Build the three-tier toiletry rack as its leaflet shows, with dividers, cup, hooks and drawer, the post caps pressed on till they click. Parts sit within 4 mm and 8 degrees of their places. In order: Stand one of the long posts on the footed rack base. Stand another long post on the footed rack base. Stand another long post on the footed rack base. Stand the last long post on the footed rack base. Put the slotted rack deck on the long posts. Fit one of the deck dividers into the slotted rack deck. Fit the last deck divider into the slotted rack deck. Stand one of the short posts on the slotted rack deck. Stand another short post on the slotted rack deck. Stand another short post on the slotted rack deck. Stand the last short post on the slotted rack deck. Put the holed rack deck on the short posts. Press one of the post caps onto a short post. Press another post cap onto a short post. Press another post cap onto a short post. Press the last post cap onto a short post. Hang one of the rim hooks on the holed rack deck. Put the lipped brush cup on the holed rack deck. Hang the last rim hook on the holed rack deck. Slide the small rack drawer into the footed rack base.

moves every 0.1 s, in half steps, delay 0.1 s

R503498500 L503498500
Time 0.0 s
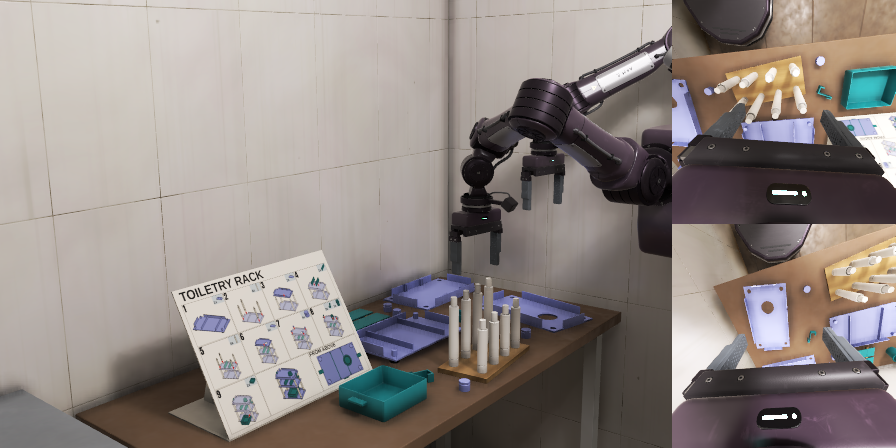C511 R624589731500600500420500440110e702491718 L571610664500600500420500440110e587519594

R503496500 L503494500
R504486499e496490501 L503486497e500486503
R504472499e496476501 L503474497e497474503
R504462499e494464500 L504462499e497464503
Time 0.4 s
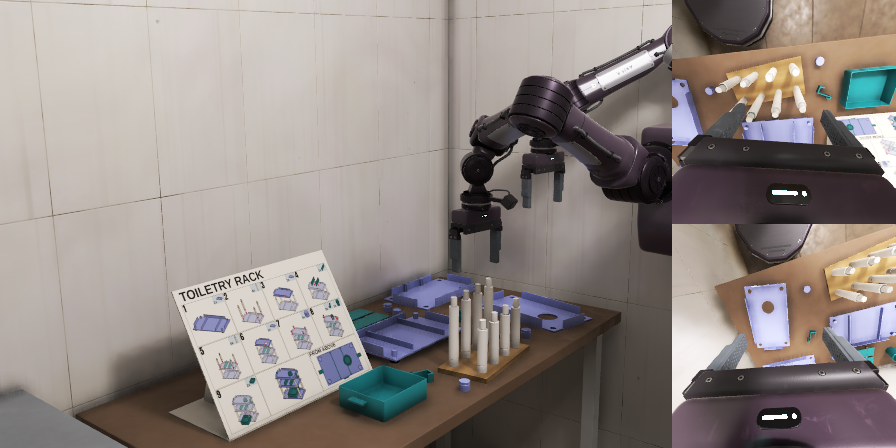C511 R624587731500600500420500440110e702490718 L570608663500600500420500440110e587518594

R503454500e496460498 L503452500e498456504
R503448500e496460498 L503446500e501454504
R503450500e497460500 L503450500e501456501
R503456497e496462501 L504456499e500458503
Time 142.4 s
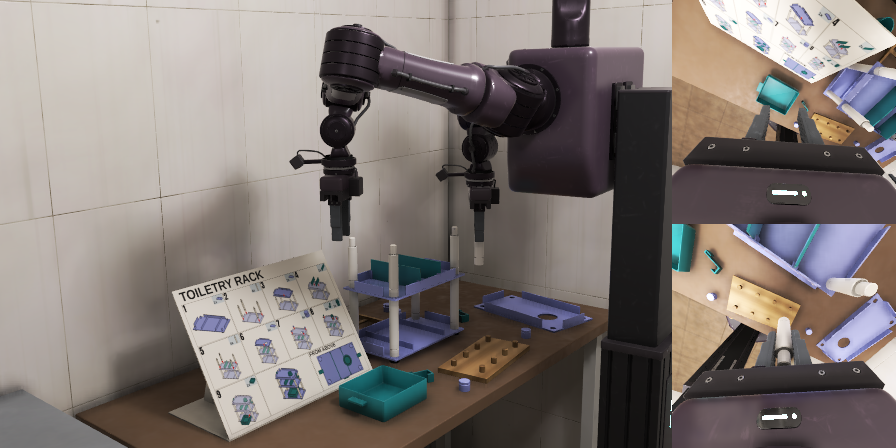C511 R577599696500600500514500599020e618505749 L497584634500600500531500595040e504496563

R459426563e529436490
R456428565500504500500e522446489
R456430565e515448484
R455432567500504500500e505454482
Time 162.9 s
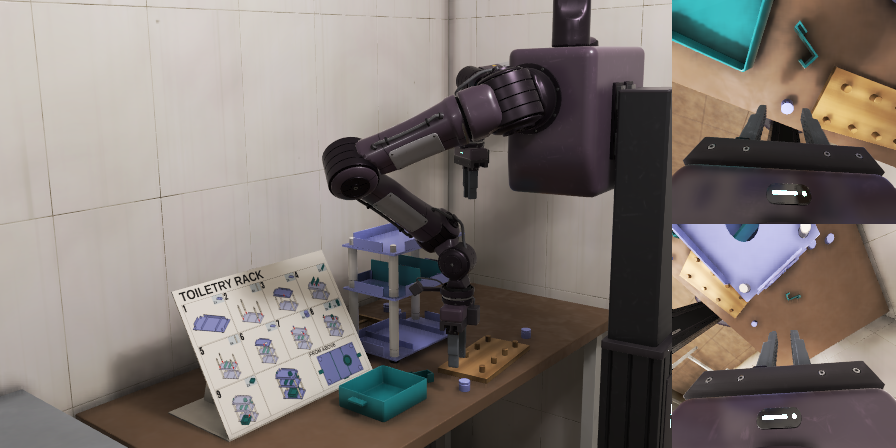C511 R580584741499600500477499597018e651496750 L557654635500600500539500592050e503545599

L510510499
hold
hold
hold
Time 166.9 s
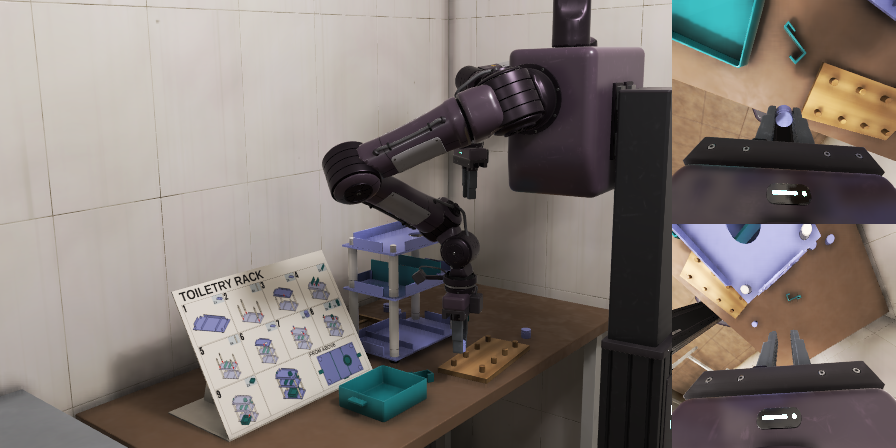C511 R580584740500600501477499597018e650496750 L557642639500600501540499592023e502543597

L470406535
L466408541499502499500e485430522
L465410542499504499500e488408532
L463414546e490396531
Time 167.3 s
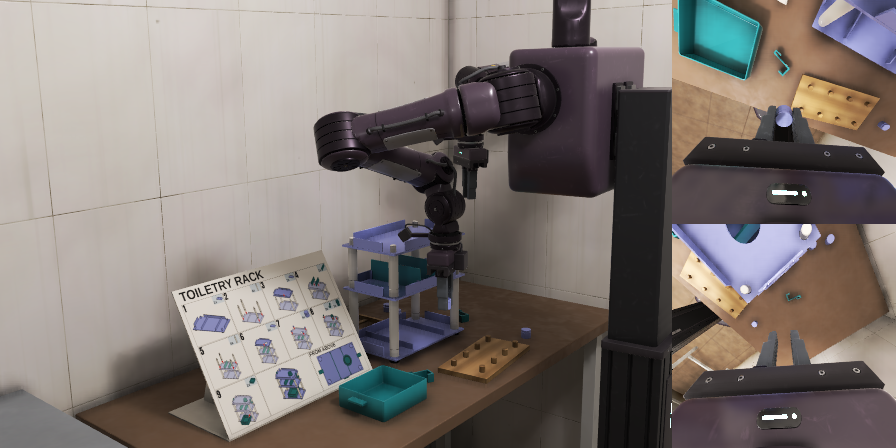C511 R579584740500600501477499597018e650496750 L550624647501600500542499591023e499532600

L460418549500504500500e500400527
L457420551500504500500e503420513
L456422553500504500500e507428507
R502500496 L454424554e515426516
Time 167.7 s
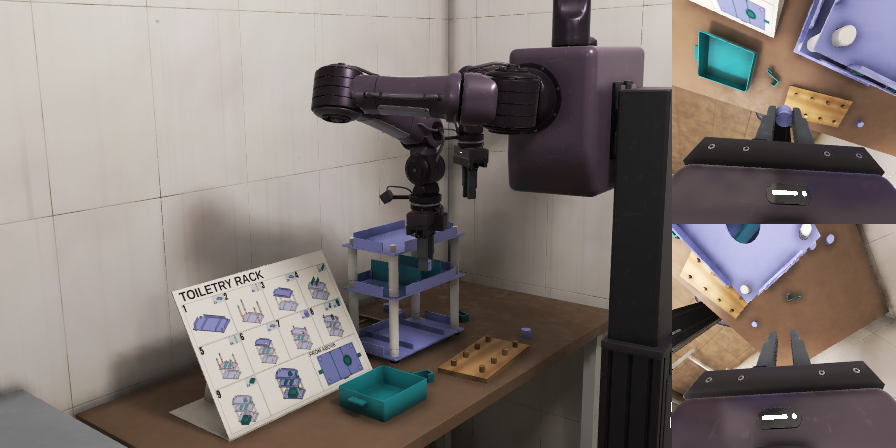C511 R580584740500600501477499597018e650496750 L540603660500600500545500589023e499506606

L451426557500502500500e520420520
L451440557500502500500e519438518
L456456553
L465486542
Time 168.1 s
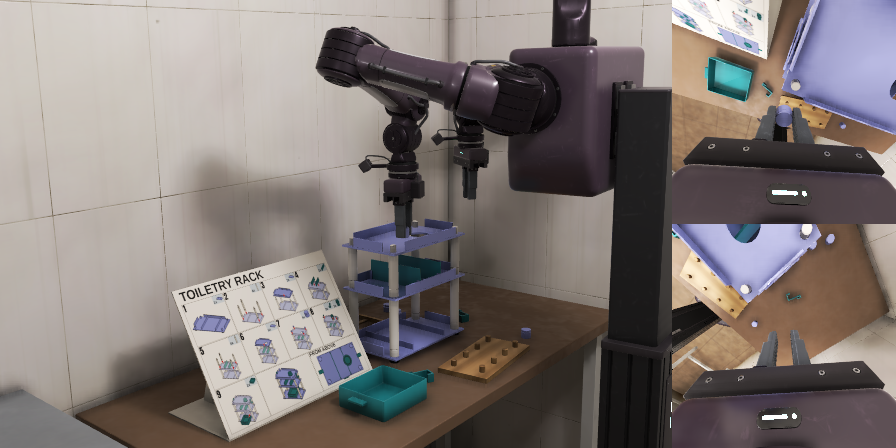C511 R580584740500600501477499597018e650496750 L529590673501600500546500589023e502493609

L476516527501502501500
L488534511
L496534501
L500522497
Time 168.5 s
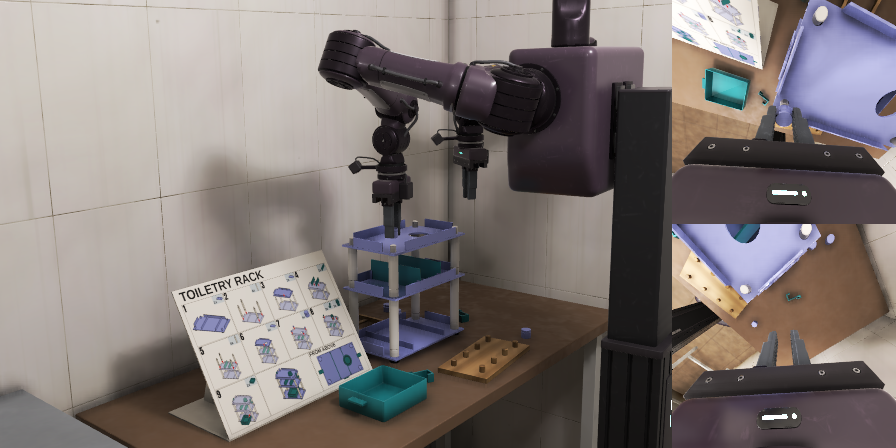C511 R580584740500600501477499597018e650496750 L525596677500600500547500588023e503497613

hold
hold
hold
hold
hold
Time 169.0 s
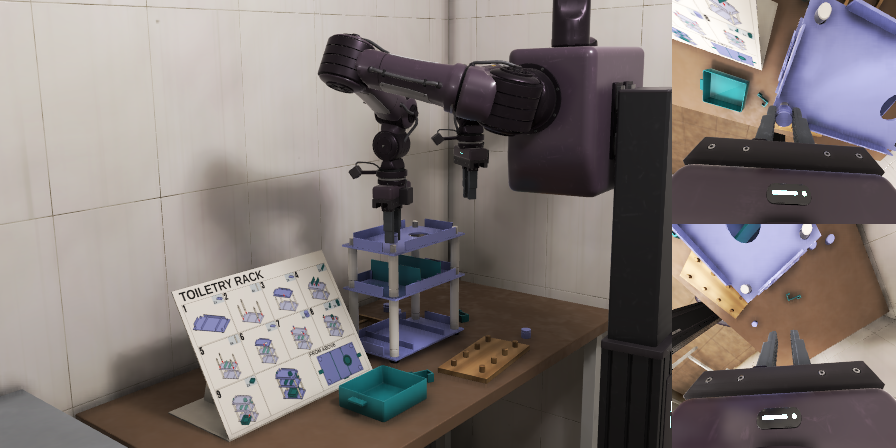C511 R580584740500600501477499597018e650496750 L526597677500600500547500588023e502497613

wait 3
L503500497
L501504499
L500508497
L499510496
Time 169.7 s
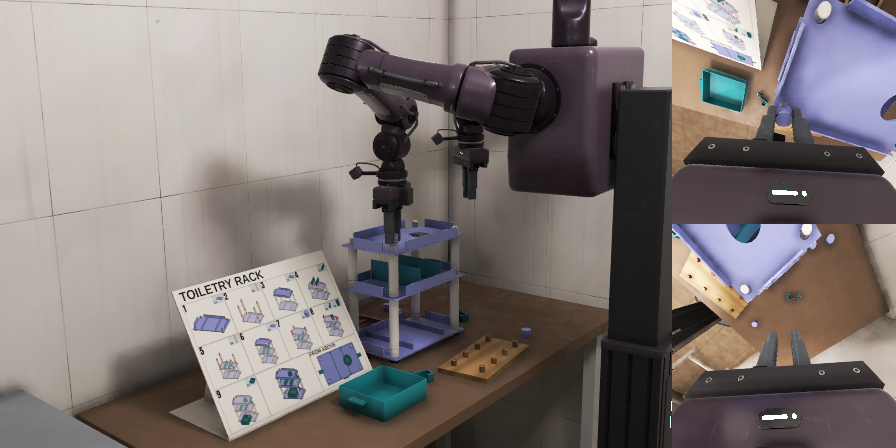C511 R580584740500600501477499597018e650496750 L526598677500600500547500588023e502498614

L500510497
L502508496
L502508496
L500510497
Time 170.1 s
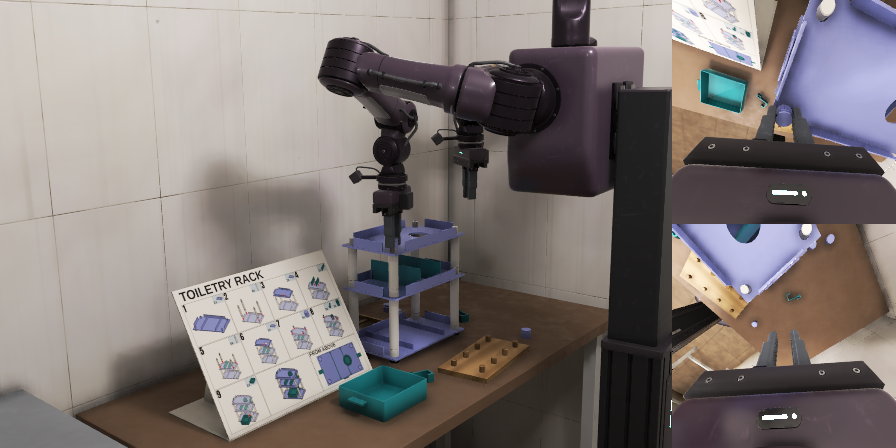C511 R580584740500600501477499597018e650496750 L526600677500600500547500588023e502499614

L500510497
L500510497
L500508497
L500510497
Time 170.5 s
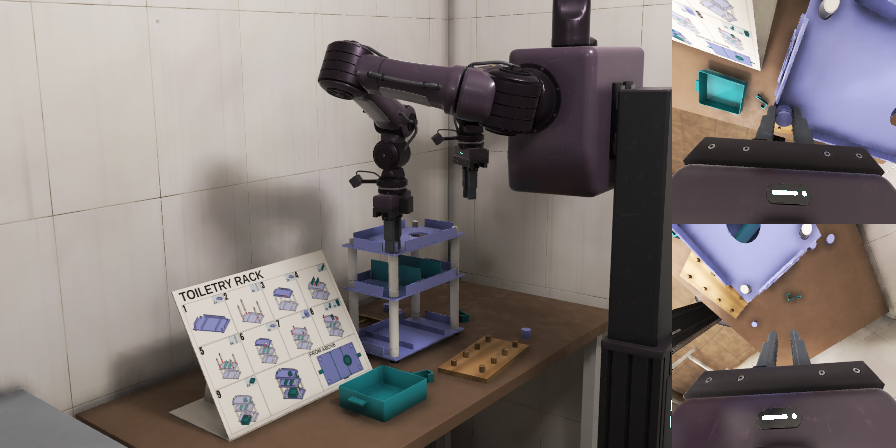C511 R580584740500600501477499597018e650496750 L526602677500600500547500588023e502500615

L500514497
L499518496
L499522496499500499500
L499526496
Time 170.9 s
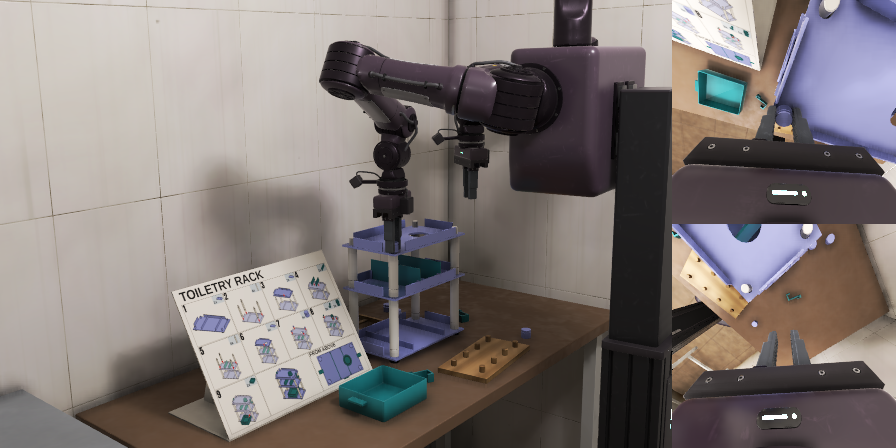C511 R580584740499600501477499597018e650496750 L526602678500600500547500588023e502501615

L499500496500500500500
L499500496
hold
hold
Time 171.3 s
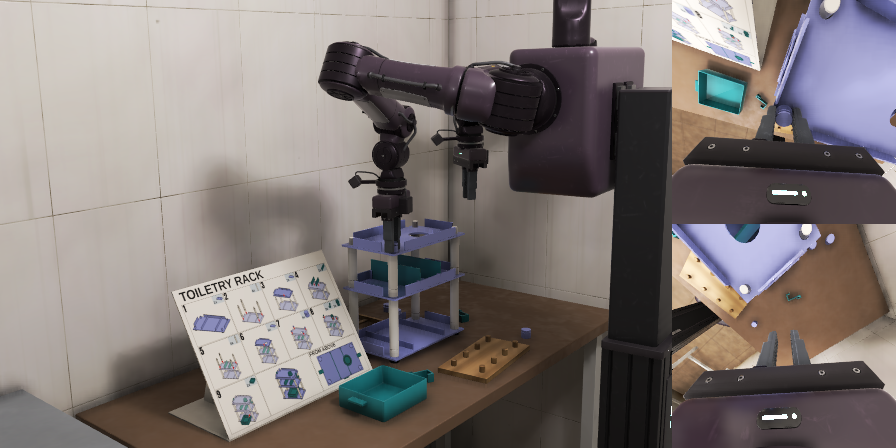C511 R579584740500600500477499597018e650496750 L525602678501600500547500588023e502501615

hold
hold
hold
hold
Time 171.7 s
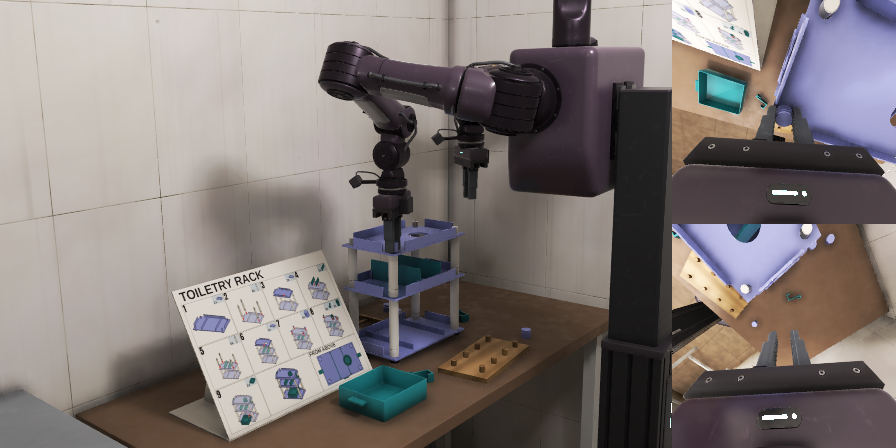C511 R580584740499600501477499597018e650496750 L526602677500600500547500588023e502501615

L500500497500500500511
L502500496
hold
hold
hold
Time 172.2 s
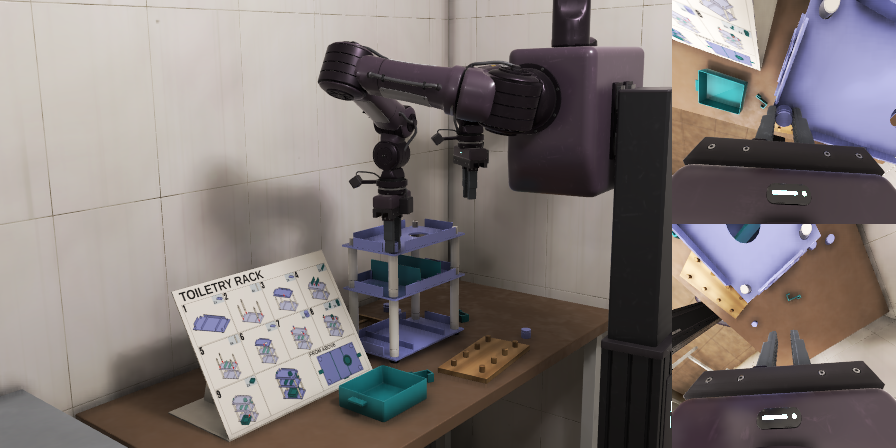C511 R580584740500600501477499597018e650496750 L526602677500600500547500588027e502501615

hold
R506508492 L500488497
R515526484 L500468497
R526546475500498500532 L492458485500498500500
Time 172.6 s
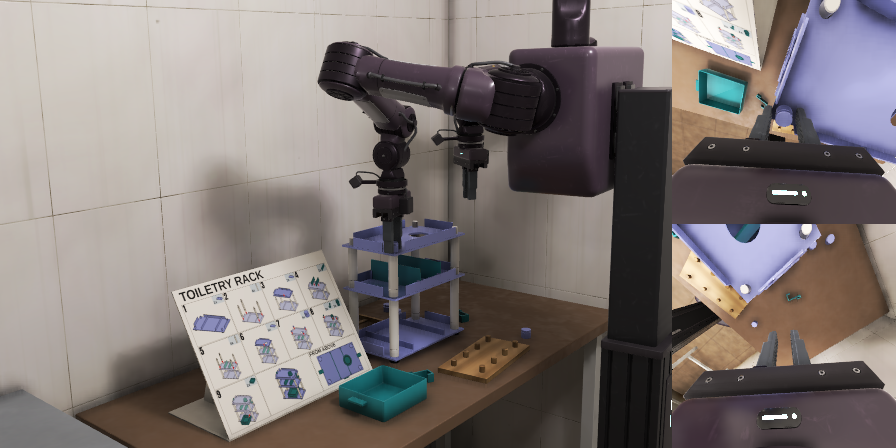C511 R580586739500600501477499597018e651498751 L526600677500600500547500588034e502499614

R537562467 L482458468500494500500
R542574460500496500500 L469464447500488500500
R544578459500494500500 L455470428500480500500
R544578459500494500500e511542503 L447476419500474500500e488490409
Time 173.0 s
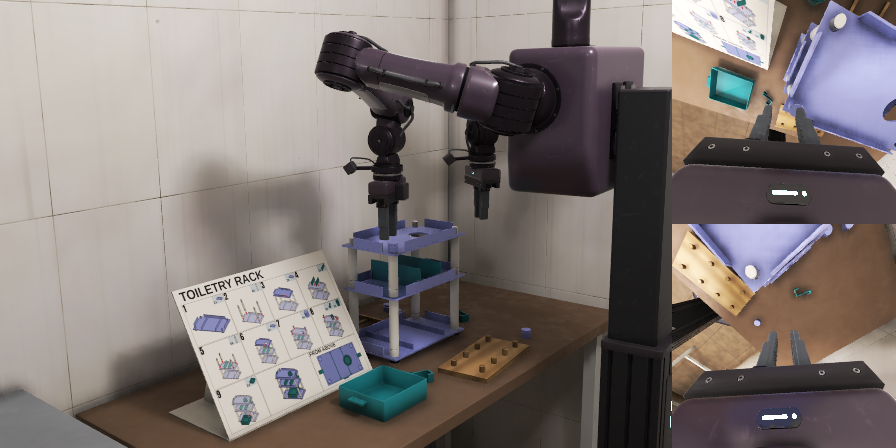C511 R589601733500600500474500597025e654505751 L521592669500600500541500591034e500496600

R542578460500494500500e513554502 L445480417500470500500e495494410
R542580460501494501500e514556501 L448482420500466500500e501496414
R542580463501494501500e508550500 L450484419499466499500e509488417
R542582466500494500500e504546499 L450484419499472499500e515490420
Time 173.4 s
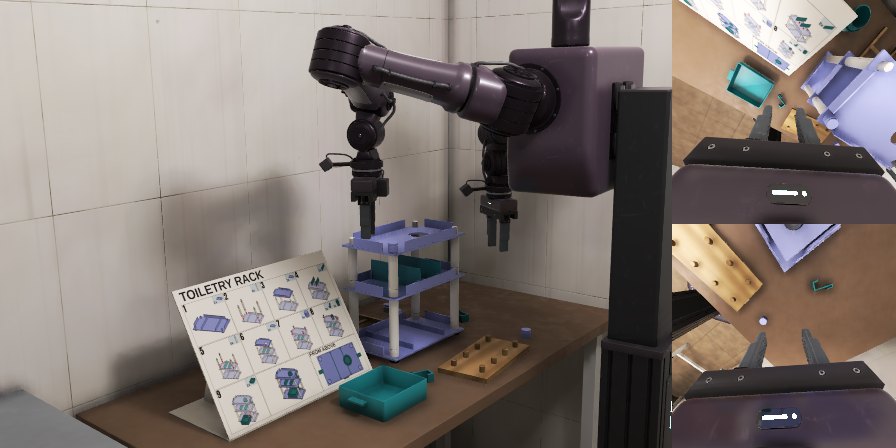C511 R598619724500600501470499595050e657516751 L508587651500600500517499598034e500494579

R540584467500492500500e503546497 L449486422499478501500e516504424
R537584467500494500500 L457490434499484501500e513510440
R533584468500496500500e495546497 L472494453500492500500
R530584473499496501500 L483496472500496500500
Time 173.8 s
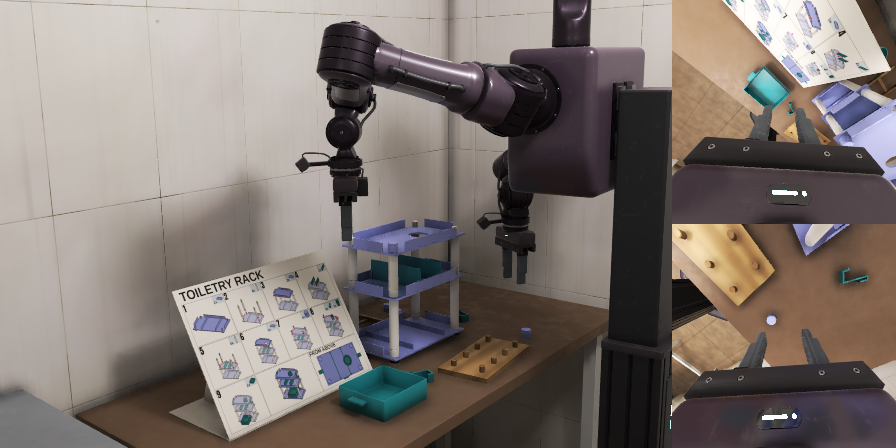C511 R606638717501600501465500594050e657527751 L498585636501600500502500600034e504495564

R527584479499496501500
R518570487e488542492
R510550491e495536491
R506528495 L501498499
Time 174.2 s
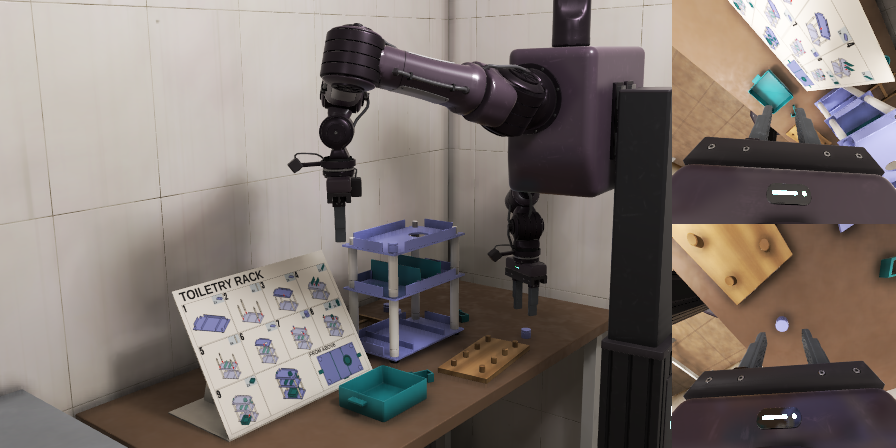C511 R611655713501600500463500593050e654536749 L496585634501600500501500600034e504496563

R503510497501498501500
hold
hold
hold
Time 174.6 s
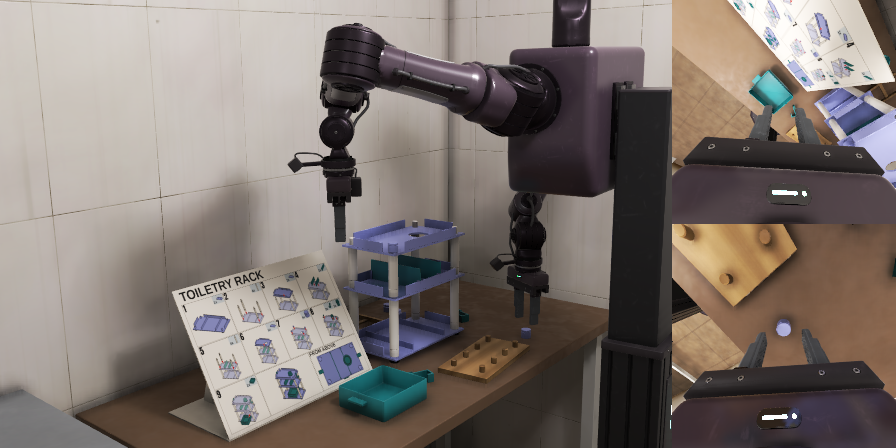C511 R611658712500600501462499593050e654536749 L496585634501600500501500600034e504496563

hold
hold
R501500501
L504498499
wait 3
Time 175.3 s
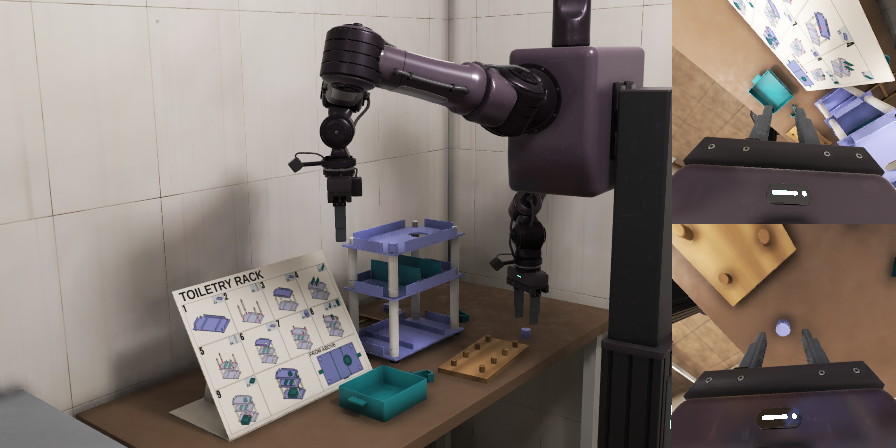C511 R611658713500600501462499593050e654536749 L497585634501600500501500600034e504495563

R501512499
R501526499
R501532499499500499500
R501532499
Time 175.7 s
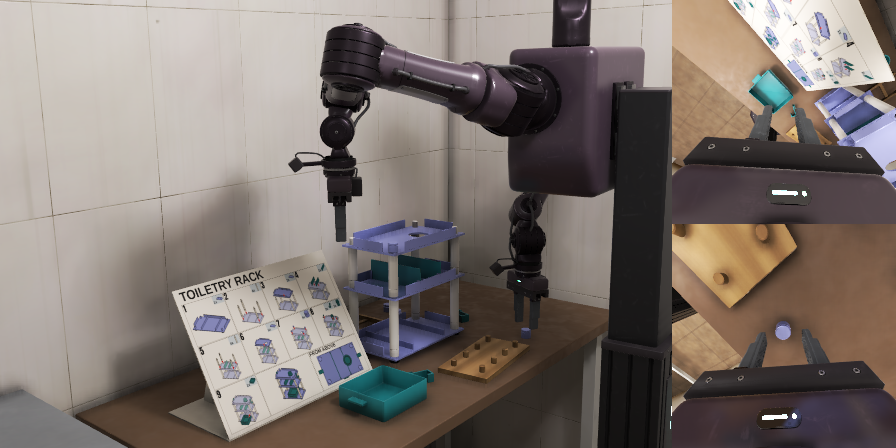C511 R611663713500600500462500593050e652539749 L497584634501600500501500600034e504495563

R501530499
R501524499
R501514499
hold
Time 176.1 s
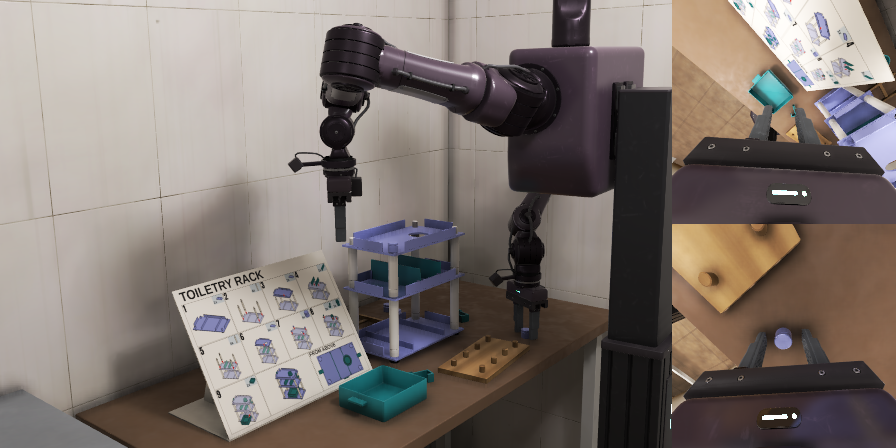C511 R611668712501600500462500593050e649542748 L497585634501600500501500600034e504495563

R501498499
R501498499499500501460
R501498499499500501460
R503500500501500501460
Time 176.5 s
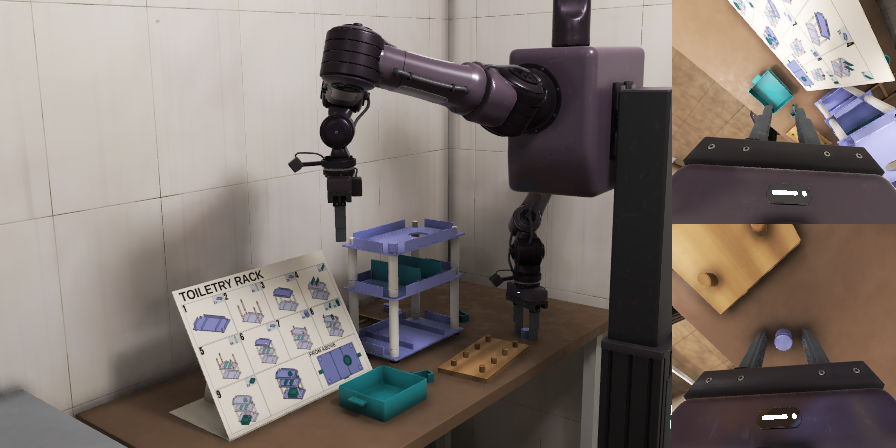C511 R611668712500600499462501593050e650542748 L497585634501600500501500600034e504495563

hold
R501498499500500500460
R501498499500500500470
hold
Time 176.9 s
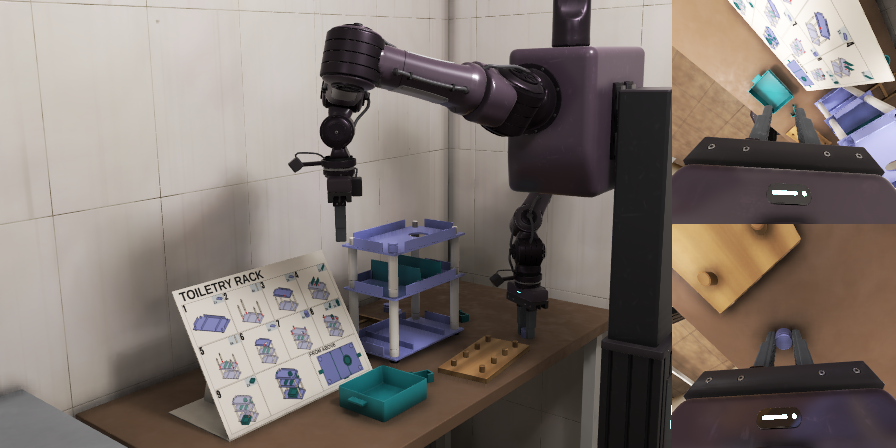C511 R611668712500600500462500593023e650542748 L497584634501600500501500600034e504495563

R501500499
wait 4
R501476499
R501448499
R500422500500498500500
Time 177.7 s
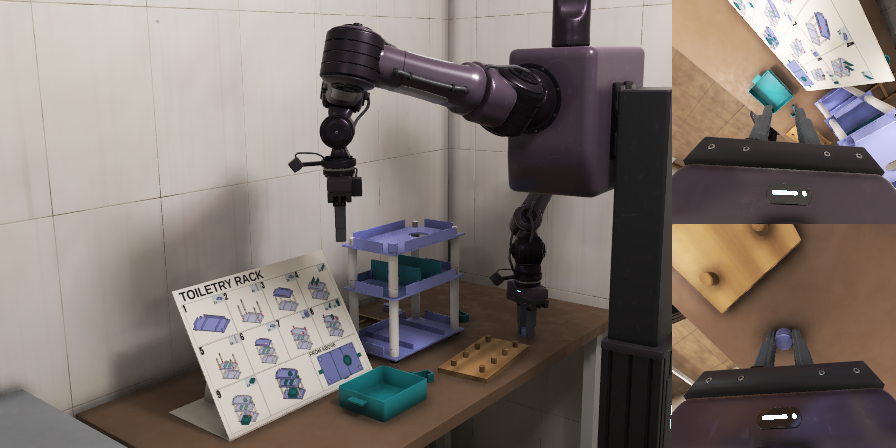C511 R611664712500600500462500593023e653539749 L497585634501600500501500600034e504495563

R499406499500496500500
R493398498500496500500
R489394497500496497500
R480396496500494497500e502464506
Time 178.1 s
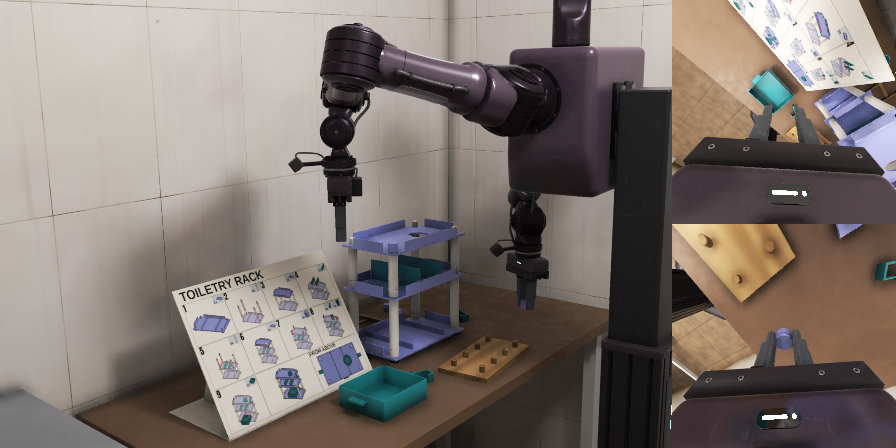C511 R610643712499600500460500592023e661529749 L497584634501600500501500600034e504495563

R470398497500494500500e488462508
R461400495500492500500e474470510
R455404492500492497500
R447410491500492497500
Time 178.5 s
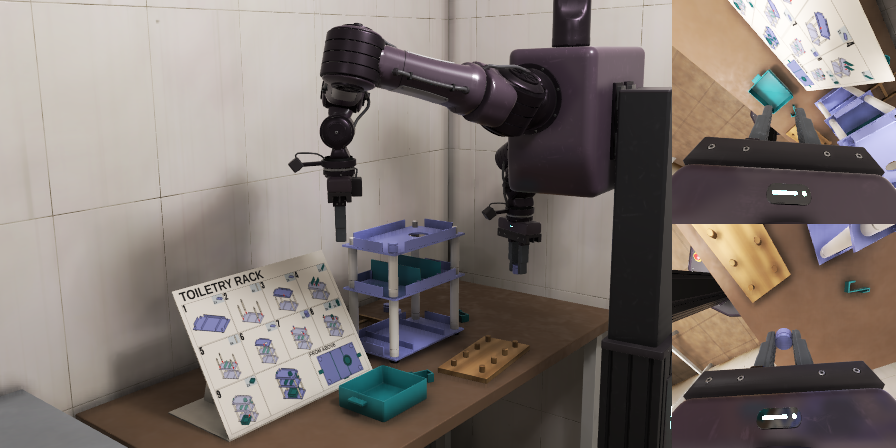C511 R602621711499600500455500589023e657522751 L497585634501600500501500600034e504495563

R435416491500490500500e423460512
R426424489500488500500e410442510 Le498500504
R420428488500488500500e406428503
R416436487500490500500e403418490
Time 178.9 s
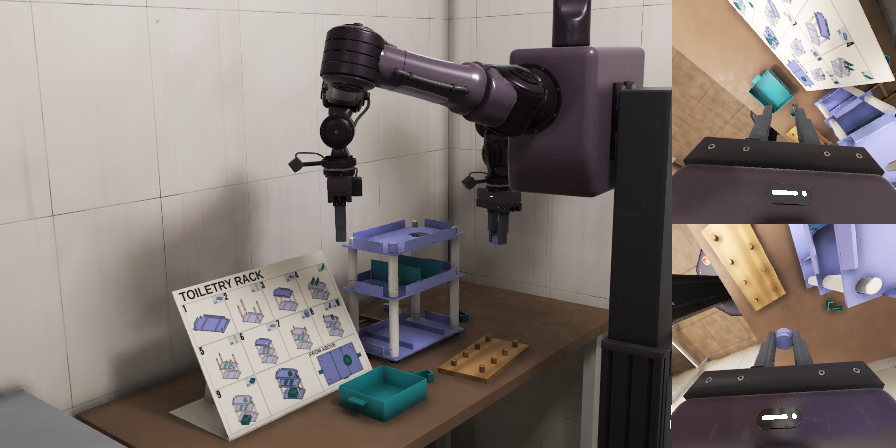C511 R587603710499600500448500585023e640510753 L497584634501600500501500600034e504495563

R413442486500490500500e405416477
R409450488500488500500e412428471
R406456487500488500500e418452468
R405460486499488501500e421470466
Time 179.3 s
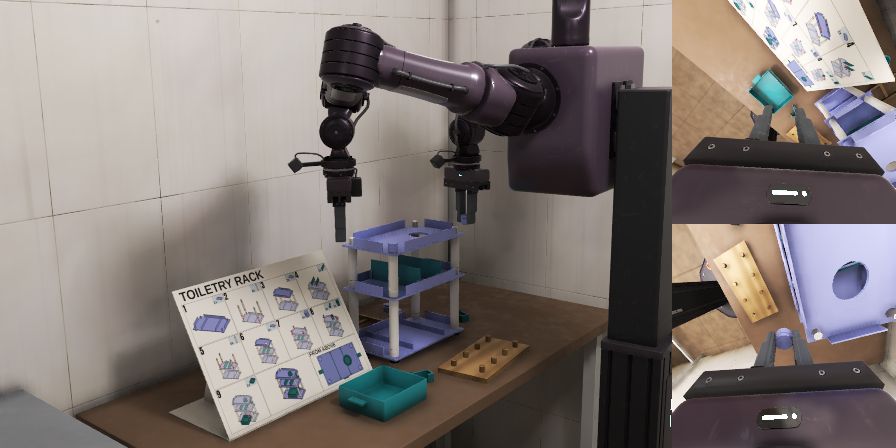C511 R570592707500600500442500581023e624497749 L497585634501600500501500600034e504495563

R403462487499488501500e425460457
R403464487500490503500e426460450
R402464489501490501500
R402468489500492500500
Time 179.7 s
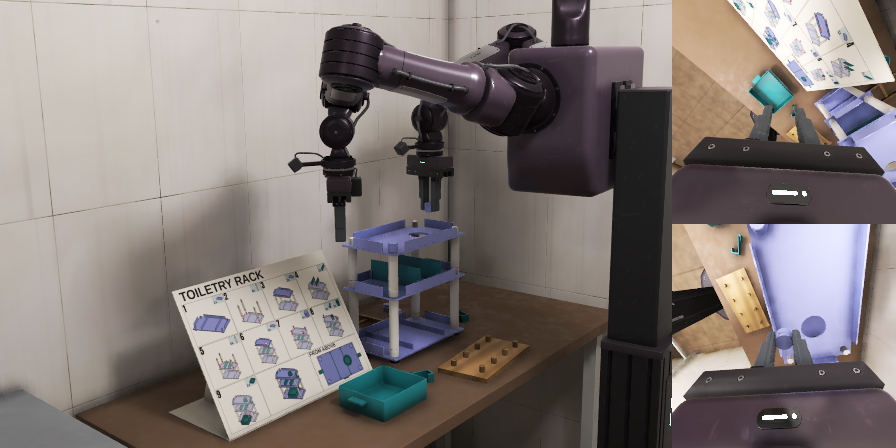C511 R545583704500600500434500575023e604487737 L496585634501600500501500600034e504495563

R400474487499492501500
R400484487500492503500
R402494489501494501500
R407512489501496501500
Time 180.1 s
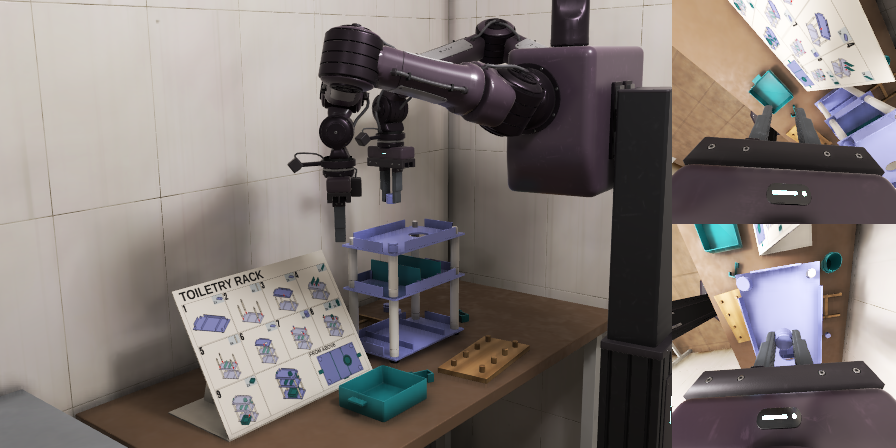C511 R521578701500600499430501571023e587487723 L496585634501600500501500600034e504495563

R418534490500496503500
R441558494500496503500
R466574498501496501500
R487566501
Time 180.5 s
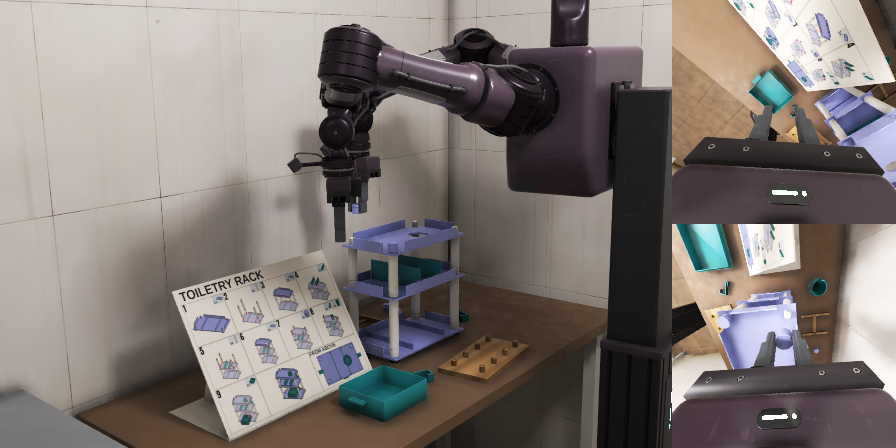C511 R505585699500600499428501569023e577494713 L496585634501600500501500600034e504495563

R500546503
R505522503
R506506500
hold
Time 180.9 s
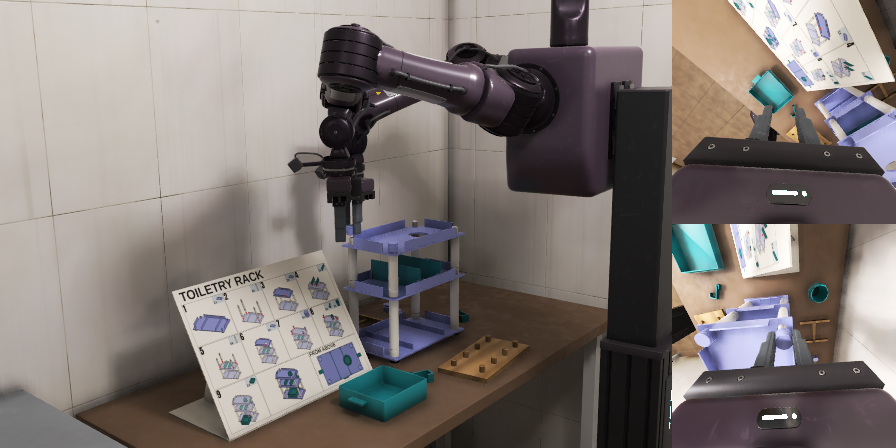C511 R503596699500600500427500568023e574501710 L497585634501600500501500600034e504495563

hold
hold
hold
hold
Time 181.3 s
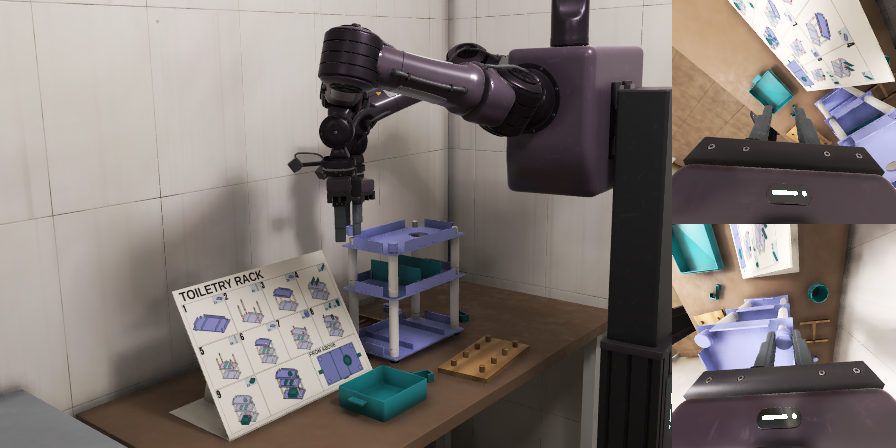C511 R503596699500600500427500569023e574501710 L496585634501600500501500600034e504495563

hold
R506498500
R508498500
hold
hold
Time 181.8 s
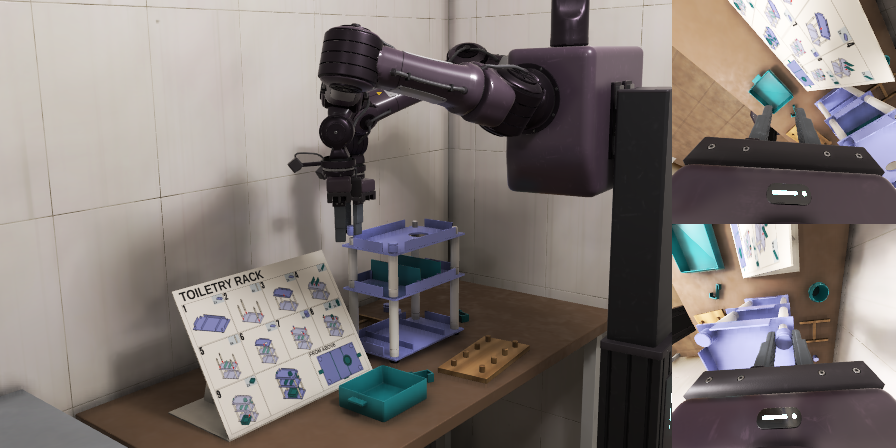C511 R504596699500600500427500569023e575501711 L496585634501600500501500600034e504495563

R504498502
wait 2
R504500499
R504502496
R504504496500498500500
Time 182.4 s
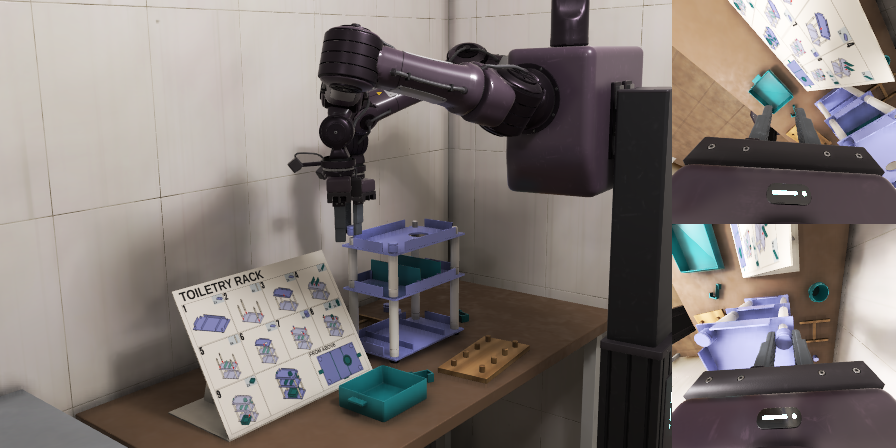C511 R504597699500600500427500569023e574501711 L496585634501600500501500600034e504495563

R504506499
R503508500
R503510500
R506510500
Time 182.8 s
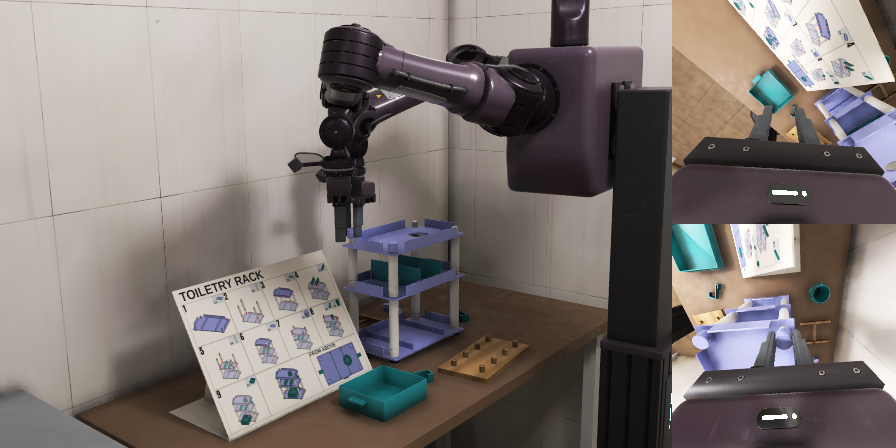C511 R503599699500600500427500568023e574502710 L496585634501600500501500600034e504495563

R506508500
R503506500
R503508500
R504508499
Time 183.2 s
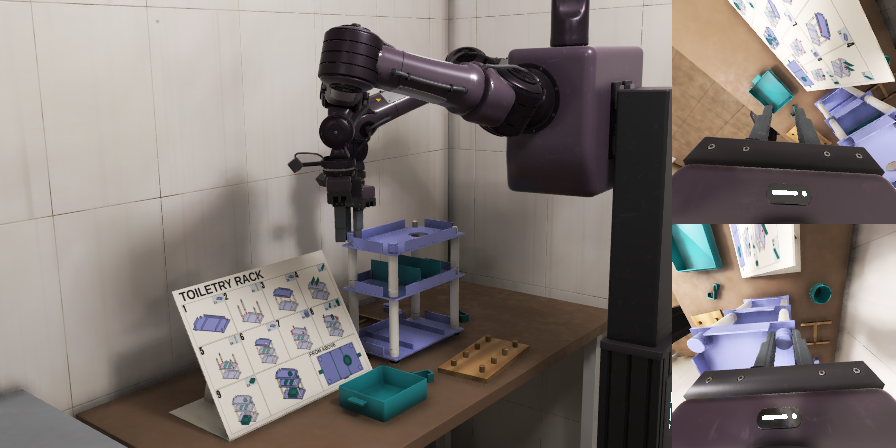C511 R503601699500600500427500568023e574504710 L496585634501600500501500600034e504495563

R506508500
R504508502
R506510500
R506514500
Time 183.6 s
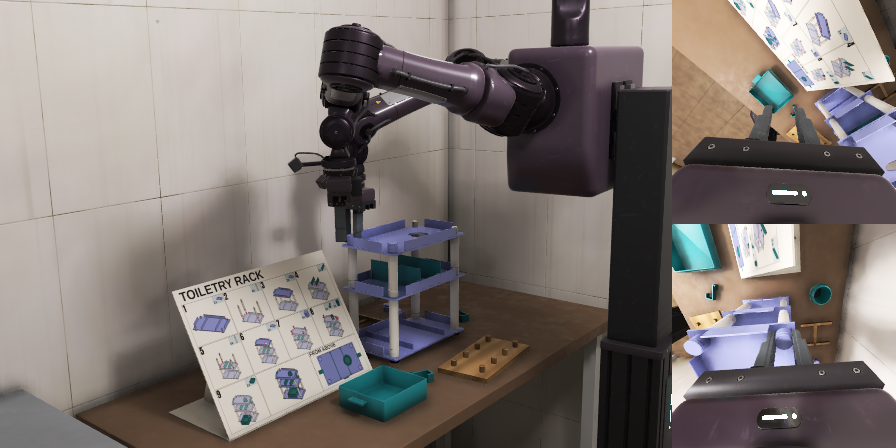C511 R503602699500600500427500568023e573504710 L497584634501600500501500600034e504495563

R506518500500500500500
R506524500
R506526500
R501500501500500500500
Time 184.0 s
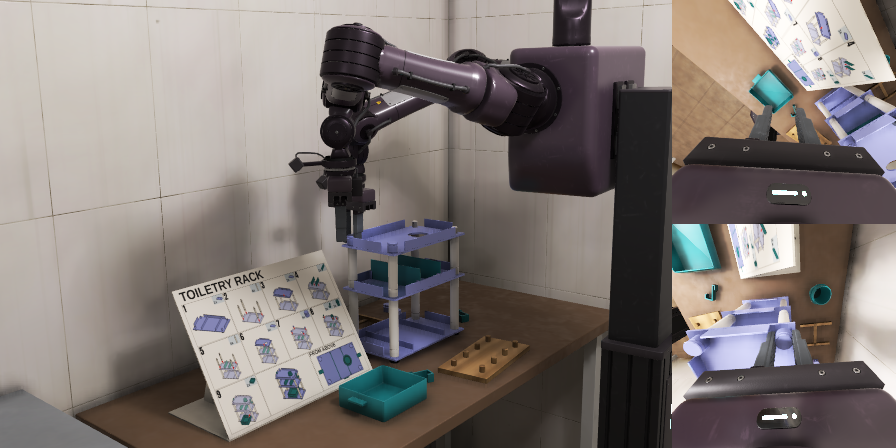C511 R503602699499600500427500568023e573505710 L497584633500600500501500600034e504495563

R504500502
hold
hold
hold
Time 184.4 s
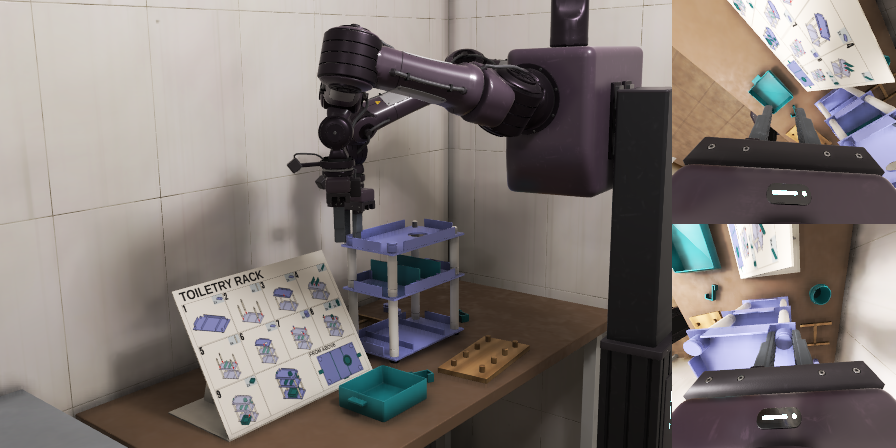C511 R503602699500600500427500568023e574504710 L496585634501600500501500600034e504495563

hold
hold
hold
R506500500500500500511
hold
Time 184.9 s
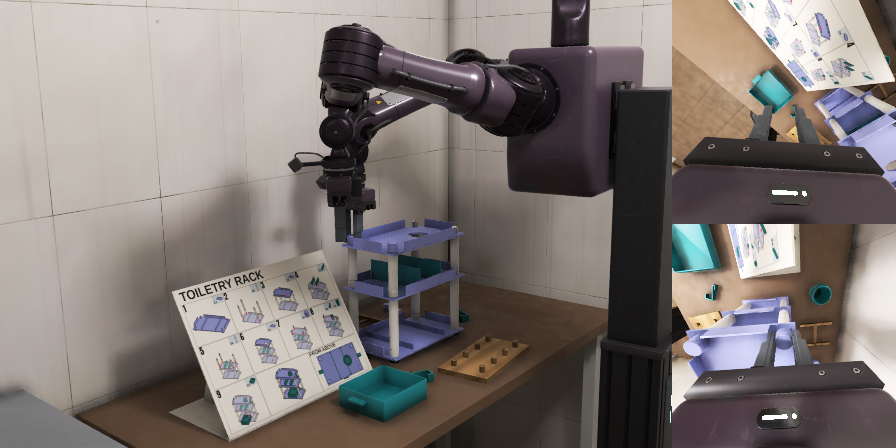C511 R503602699500600500427500568023e574504710 L496585634501600500501500600034e504495563

hold
hold
hold
hold
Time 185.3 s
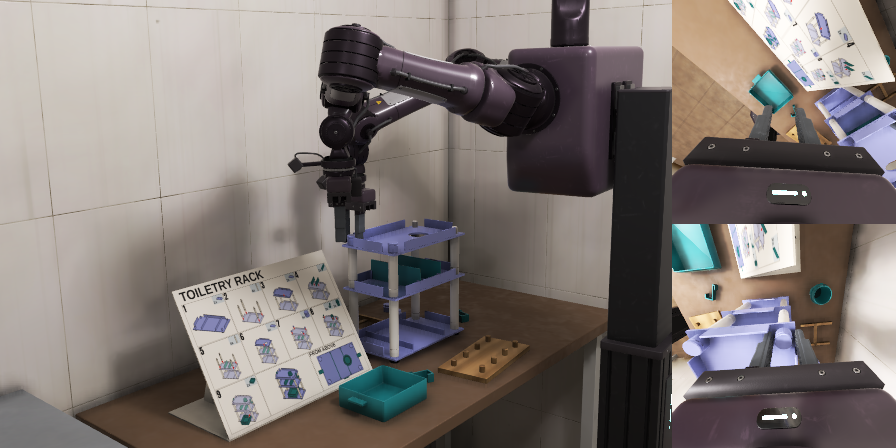C511 R503602699500600500427500568034e574504711 L496585634501600500501500600034e504495563

R504490499
R506470500
R515456502500506500500
R539458508500520500500
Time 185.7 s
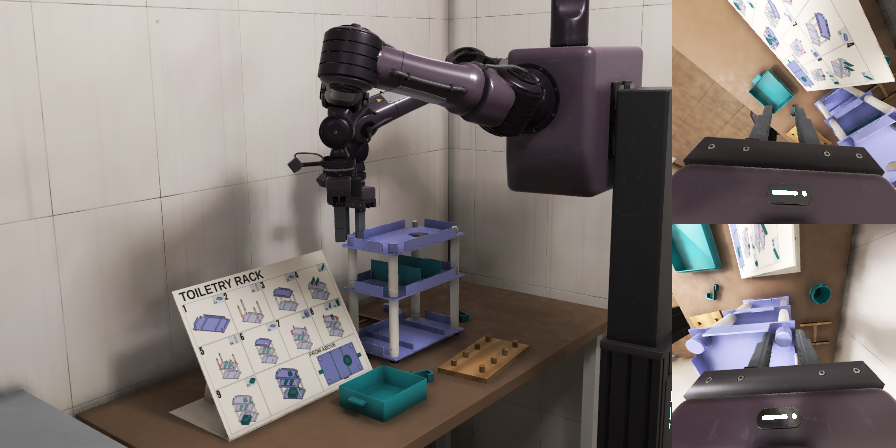C511 R504598699499600500427500568034e575501712 L496585634501600500501500600034e504495563

R563468516500534500500
R578478522500552500500
R585484521499566499500
R581490519499570499500e550500557
